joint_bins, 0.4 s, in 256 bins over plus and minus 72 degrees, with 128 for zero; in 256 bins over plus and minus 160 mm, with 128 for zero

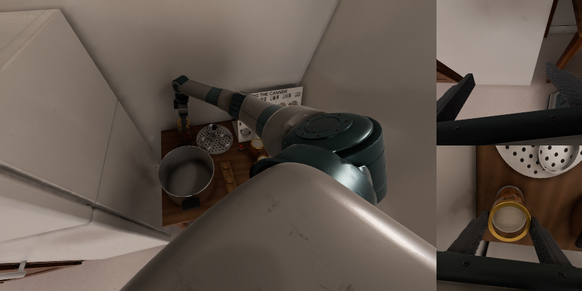R joints 50 32 -47 57 58 -80 -44, 724 -363 906, 8 12 -99, -84 55 0, 71. L joints -28 -2 43 130 53 -83 124, 315 373 920, 61 -27 -75, -40 -92 0, 128. Torso joints 922. Base. Head -44 56. Camera 105 -51 1635, 40 -39 -83, -70 -71 0

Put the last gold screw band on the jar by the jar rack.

128 127 128 124 129 130 125 122 128 128 128 128 128 128 128 255 128 128 128 128 128 128
